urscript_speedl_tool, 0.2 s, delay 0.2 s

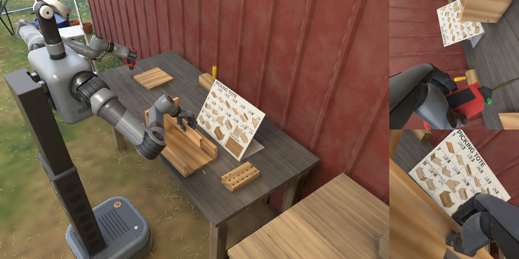R -58 1064 1239, 11 98 -14, 79 0 61, 11, tips 16 34 123, 25 62 124, 6 62 124, -14 62 121. L -405 915 1730, 31 65 70, -92 1 40, 35, tips 17 -19 124, 26 -70 124, 6 -70 124, -15 -69 121. Base. Camera 2048, -1 66 76, 100 1 0

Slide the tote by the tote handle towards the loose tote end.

speedl(in_tool([0.102, 0.016, -0.020, 0.00, 0.00, 0.03]), a=5) # right
rq_move(255) # right
set_thumb([0.000, 0.000, 0.000]) # right
set_index([0.000, 0.000, 0.000]) # right
set_middle([0.000, 0.000, 0.000]) # right
set_ring([0.000, 0.000, 0.000]) # right
speedl(in_tool([0.000, 0.000, 0.000, 0.00, 0.00, 0.00]), a=5) # left
rq_move(202) # left
set_thumb([0.000, 0.000, 0.000]) # left
set_index([0.000, 0.000, 0.000]) # left
set_middle([0.000, 0.000, 0.000]) # left
set_ring([0.000, 0.000, 0.000]) # left
set_base([0.000, 0.000, -0.01])
